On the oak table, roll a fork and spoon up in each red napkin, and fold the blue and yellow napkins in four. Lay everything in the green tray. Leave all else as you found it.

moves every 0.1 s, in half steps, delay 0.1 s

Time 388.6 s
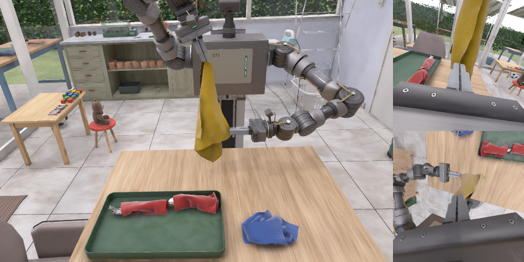C528 R502560492534594498412532465002e441510547 L524630493400501498498500600002e650618524

R486500496493486498500 L526482491500502484500
R482502494492484496500 L526478491499502483500
R481504493490482498500 L528476490499500483500
R481506493490482498500 L529474489500500482500
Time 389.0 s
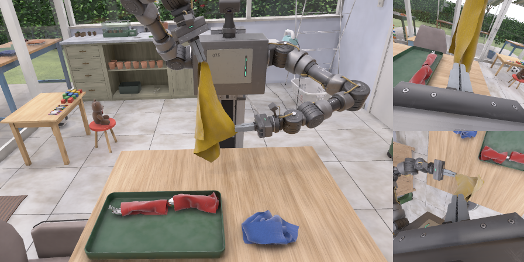C528 R499560491536593497416531455002e439511547 L530627491401511499500501600002e654610523

R482506494490482498500 L529474489500502482500
R481508495490482498500 L528474490499502480500
R481510495490480498500 L525474490499502480500
R479512494490480498500 L524474491499500480500
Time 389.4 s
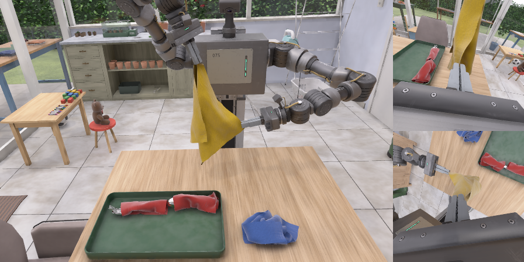C528 R495562490538592495423529443002e435512548 L535622489403524500500501600002e657600523

R481512493490480498500 L521474491500502482500
R481514493490482498500 L521474491499502483500
R482514494490482498500 L519474489499502483500
R481516495492482496500 L519476489499500480500
